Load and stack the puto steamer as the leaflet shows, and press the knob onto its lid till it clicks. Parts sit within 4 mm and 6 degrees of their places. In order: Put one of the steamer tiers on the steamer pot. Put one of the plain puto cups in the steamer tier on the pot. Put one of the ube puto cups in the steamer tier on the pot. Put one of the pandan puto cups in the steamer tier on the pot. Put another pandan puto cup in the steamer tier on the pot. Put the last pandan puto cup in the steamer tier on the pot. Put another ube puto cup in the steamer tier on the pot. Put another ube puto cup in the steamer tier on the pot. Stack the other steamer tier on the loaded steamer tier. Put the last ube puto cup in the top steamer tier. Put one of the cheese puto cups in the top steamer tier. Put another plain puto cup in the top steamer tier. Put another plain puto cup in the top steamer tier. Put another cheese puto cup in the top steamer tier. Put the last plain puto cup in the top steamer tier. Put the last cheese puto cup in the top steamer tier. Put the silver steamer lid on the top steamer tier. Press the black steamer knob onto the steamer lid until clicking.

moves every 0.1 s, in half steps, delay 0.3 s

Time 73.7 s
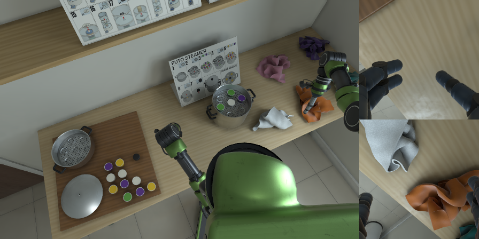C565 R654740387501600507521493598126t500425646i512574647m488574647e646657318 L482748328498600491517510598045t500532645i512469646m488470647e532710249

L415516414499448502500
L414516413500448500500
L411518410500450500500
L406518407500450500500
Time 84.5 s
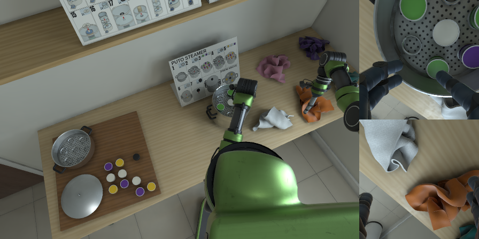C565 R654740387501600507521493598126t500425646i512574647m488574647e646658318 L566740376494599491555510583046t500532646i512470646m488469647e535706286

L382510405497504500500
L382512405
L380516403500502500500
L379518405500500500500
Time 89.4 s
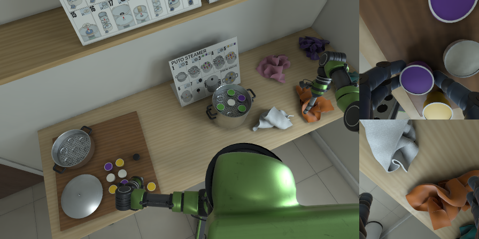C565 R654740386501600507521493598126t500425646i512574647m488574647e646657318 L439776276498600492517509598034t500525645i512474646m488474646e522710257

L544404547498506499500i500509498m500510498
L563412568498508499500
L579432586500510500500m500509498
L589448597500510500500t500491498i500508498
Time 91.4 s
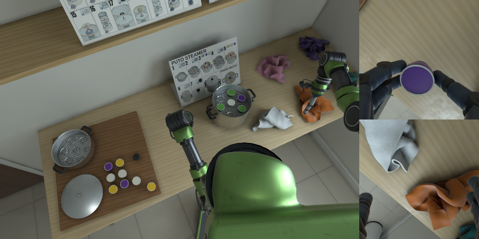C565 R654740387501600507521493598126t500425646i512574647m488574647e646657318 L497742344494599490546511588034t500525645i512475646m488474646e526711256

L598480607500514500500
L598484607500514500500
L598488607501514498500
L598490607501514498500
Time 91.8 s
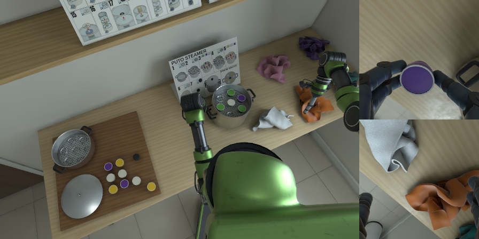C565 R654740387501600507521493598126t500425646i512574647m488574647e646657318 L513738361494599490553512584034t500525645i512475646m488474646e523710270

L598494607501512498500
L597496606501510498500
L594498603501510498500
L587502595
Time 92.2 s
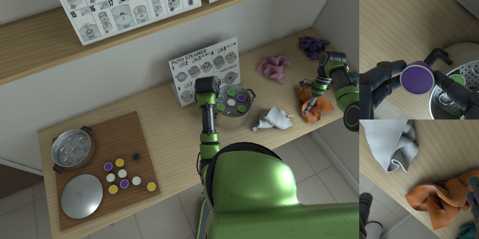C565 R654740387501600507521493598126t500425646i512574647m488574647e646658318 L528737379493599490559512580034t500525645i512475646m488474646e524706285

L571510580503506500500
L554516557502504501500
L532516534
L514508514501502498500
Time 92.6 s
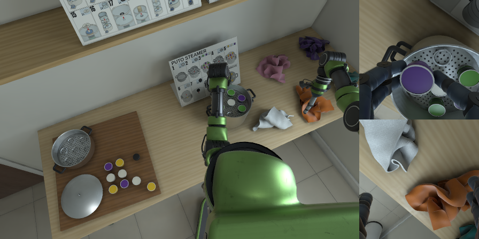C565 R654740387501600507521493598126t500425646i512574647m488574647e645658318 L543737395493599490563512577034t500525645i512475646m488474646e528699301

L505502504
hold
hold
L500520497
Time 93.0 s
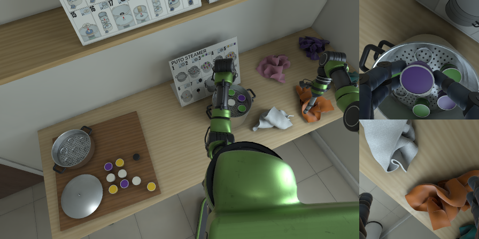C565 R654740387501600507521493598126t500425646i512574647m488574647e645658318 L548739402492599490564512576034t500525645i512475646m488474646e531695308

L501542498502500501500
L501570498
L501582498
L500578497
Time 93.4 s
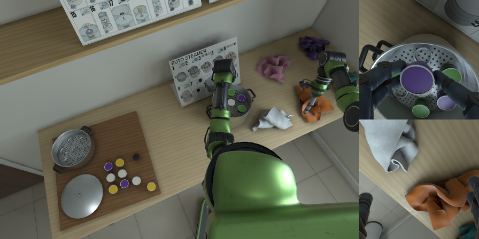C565 R654740387501600507521493598126t500425646i512574647m488574647e646658318 L548741402493599491564512576034t500525645i512475646m488474646e531695308

L500562497503500500500
L500538497
hold
hold
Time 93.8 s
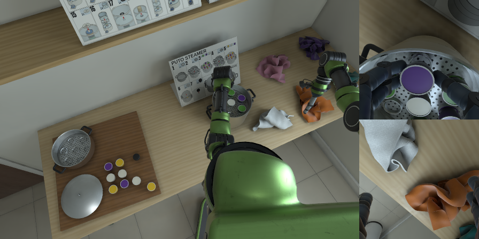C565 R654740387501600507521493598126t500425646i512574647m488574647e645658318 L548753402492599491564512576034t500525645i512475646m488474646e531696307

L500500497
hold
hold
Lt500496499i500504499m500504499
Lt500499500i500500501m500500501
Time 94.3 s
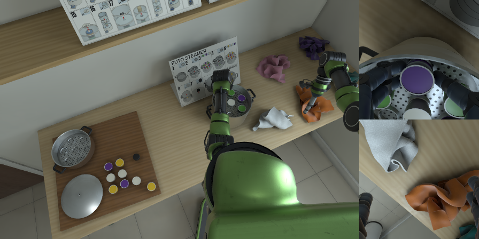C565 R654740387501600507521493598126t500425646i512574647m488574647e645658318 L548757402493599492564511576034t500525645i512475646m488474646e531696306

Lt500502500i500498500m500498500
Lt500503500i500497500m500497500
Lt500504500i500496500m500496500
Li500497500m500497500
Lt500503500
hold
L500486497
L500466497t500501500
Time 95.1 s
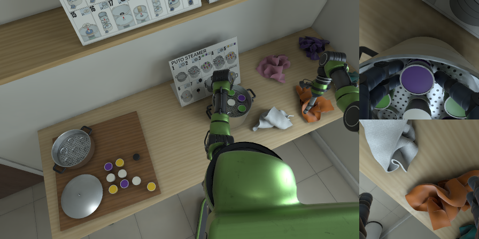C565 R654740387501600507521493598126t500425646i512574647m488574647e646658318 L548757402493599492564511576043t500530645i512470647m488470647e531696306

L494438495
L483412489
L459408474
L427426453
L397454436498498499500
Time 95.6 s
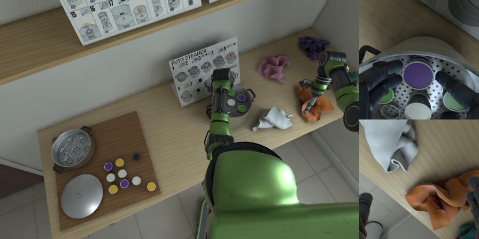C565 R654740387501600507521493598126t500425646i512574647m488574647e646658318 L548753402493599492564511576045t500532645i512470647m488469647e531697306

L381476427498496499500
L375492422
L373502421499496502500
L373508421499496502500
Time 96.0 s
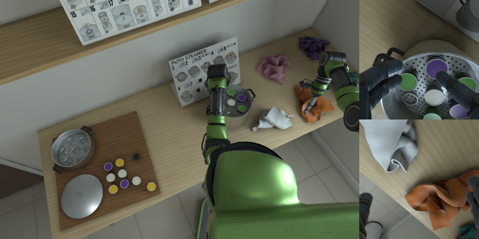C565 R654740387501600507521493598126t500425646i512574647m488574647e646658318 L539741396493599493564510576045t500532645i512470647m488469647e528699301

L373512421499494502500
L375514422500494500500
L373516421500494500500
L375518422500494500500
